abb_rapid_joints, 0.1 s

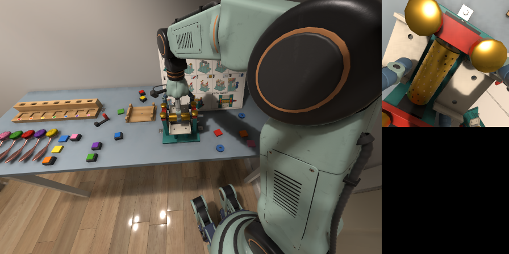R joints -12 10 87 1 75 27, 458 102 111, -10 4 -99, 96 -26 -11, 94, tips 0 -54 147, 49 27 146, -49 27 146. Torso joints 72. Base. Camera 76 185 507, 57 -20 -80, -34 -94 0
MoveAbsJ [-12.0,9.6,87.4,0.5,75.3,26.9], vmax, fine, tool0;
g_MoveTo 94.4;
Set_thumb [0.0,-54.0,146.6];
Set_index [48.6,27.4,146.5];
Set_middle [-48.6,27.4,146.3];
Set_torso [71.6];
Set_base [0.0,0.0,0.0];

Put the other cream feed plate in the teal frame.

MoveAbsJ [-11.7,9.9,88.0,1.0,74.5,26.4], vmax, fine, tool0;
g_MoveTo 79.4;
Set_thumb [0.0,-54.2,146.4];
Set_index [6.6,20.4,137.4];
Set_middle [-6.6,20.4,137.3];
